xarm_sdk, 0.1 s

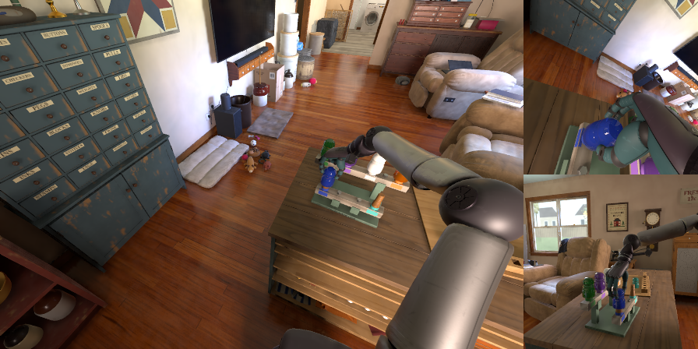R 679 185 174, 1 -2 -100, 37 93 -1, 45, tips 15 16 124, 24 75 125, 6 78 125, -10 41 66, -22 39 60. Base. Camera 20 188 735, 66 30 -69, 41 -91 0
arm.set_servo_cartesian([678.7, 185.0, 174.5, -179.2, 0.8, 158.3])
arm.set_gripper_position(399)
arm.move_thumb(15.4, 16.0, 124.4)
arm.move_index(24.3, 74.6, 125.4)
arm.move_middle(6.2, 77.7, 125.3)
arm.move_ring(-9.9, 40.6, 65.8)
arm.move_little(-21.8, 39.2, 60.0)
base.move(0.0, 0.0, 0.0)

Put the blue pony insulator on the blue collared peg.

arm.set_servo_cartesian([677.8, 184.7, 173.7, -179.6, 1.0, 132.3])
arm.set_gripper_position(227)
arm.move_thumb(18.4, 51.0, 114.4)
arm.move_index(22.3, 58.6, 121.4)
arm.move_middle(6.2, 60.7, 120.3)
arm.move_ring(-9.9, 40.6, 62.8)
arm.move_little(-20.7, 39.2, 58.0)
base.move(0.0, -0.2, 0.0)
